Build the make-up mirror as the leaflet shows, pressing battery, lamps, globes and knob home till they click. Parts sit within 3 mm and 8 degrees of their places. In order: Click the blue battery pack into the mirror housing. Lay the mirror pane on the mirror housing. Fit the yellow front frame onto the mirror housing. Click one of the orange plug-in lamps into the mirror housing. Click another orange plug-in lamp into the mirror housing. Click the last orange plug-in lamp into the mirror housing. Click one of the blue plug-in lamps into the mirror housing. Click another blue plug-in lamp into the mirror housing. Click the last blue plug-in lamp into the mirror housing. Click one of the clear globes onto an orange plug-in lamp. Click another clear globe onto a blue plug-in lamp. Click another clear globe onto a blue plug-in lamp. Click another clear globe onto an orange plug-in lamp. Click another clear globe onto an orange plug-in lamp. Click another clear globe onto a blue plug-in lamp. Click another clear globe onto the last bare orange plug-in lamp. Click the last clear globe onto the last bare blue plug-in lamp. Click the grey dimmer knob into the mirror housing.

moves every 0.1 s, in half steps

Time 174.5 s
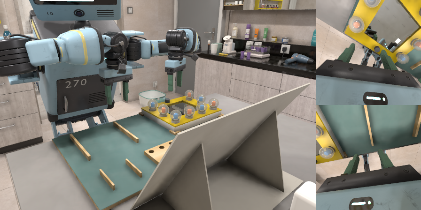C521 R462575457499600500420499439057e402524409 L522575505500600498447498415075e548538574

L575454558
L576458555
L570464549
L558472541
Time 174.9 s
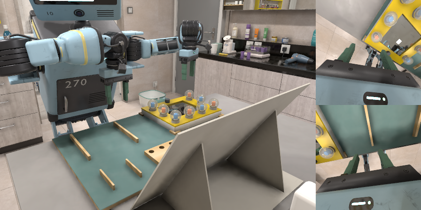C521 R462575457499600500420499439057e402524409 L538566516500600498447498415075e543537589

L543480532
L531488524
L519494514
L509498505
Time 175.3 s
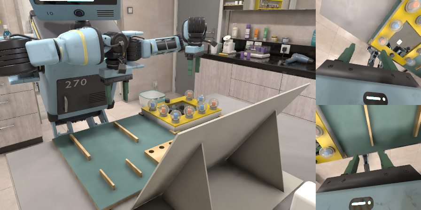C521 R462575457499600500420499439057e402524409 L543564521500600498447498415075e540537593

hold
hold
L500500500
hold
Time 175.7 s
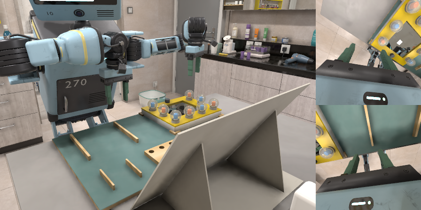C521 R462575457499600500420499439057e402524409 L544564521501600498447499415075e540537593

hold
hold
hold
hold
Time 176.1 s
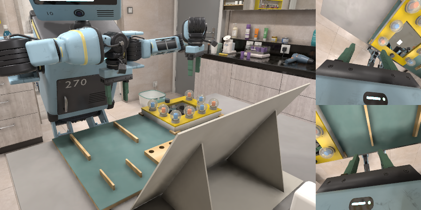C521 R462575457499600499420499439057e402524409 L544564521501600498447499415075e540537593

done
